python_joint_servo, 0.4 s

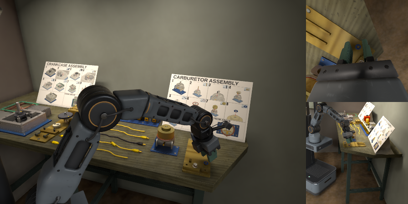R joints 6 23 89 0 45 0, 613 -54 57, 39 -4 -92, -10 -100 0, 28. Torso joints 305. Base. Camera 92 -457 514, 50 78 -37, 85 -53 2
arm.servo_j([0.097, 0.403, 1.556, -0.005, 0.777, 0.003])
arm.gripper.move(0.028)
torso.move(0.305)
base.move(0.000, 0.000, 0.000)

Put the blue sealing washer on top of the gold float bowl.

arm.servo_j([0.096, 0.403, 1.562, -0.010, 0.770, 0.007])
